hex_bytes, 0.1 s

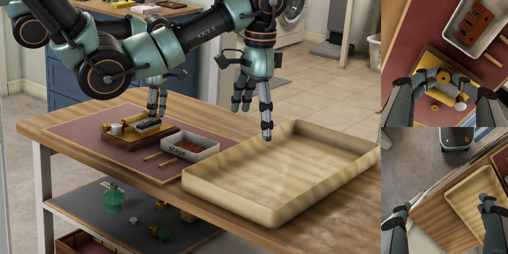R 139 436 1148, 0 100 0, -26 -1 97, 126, tips 0 -75 146, 12 74 147, -12 74 147. L -71 613 1619, 0 100 0, -18 0 -98, 28, tips 0 23 146, 12 -22 146, -12 -22 147. Base. Camera 693, 1 37 93, 100 -4 0

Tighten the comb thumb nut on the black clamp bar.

8008008008008008000008008008008008008008008008008068038057FE7FC563C63800800800800800800800800800800800800
